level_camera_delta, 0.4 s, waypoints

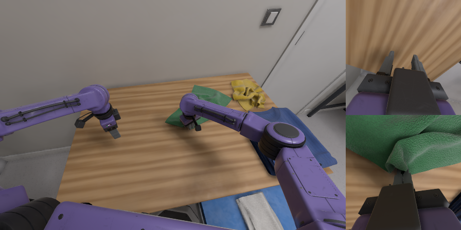R 99 652 429, 13 99 8, 85 -15 51, 6. L -258 536 330, 0 100 0, 46 0 -89, 50. Base. Head 8 52. Camera 1487, 0 79 62, 100 0 0

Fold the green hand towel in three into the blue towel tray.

R503501502499500500499 L500500500 B500500500
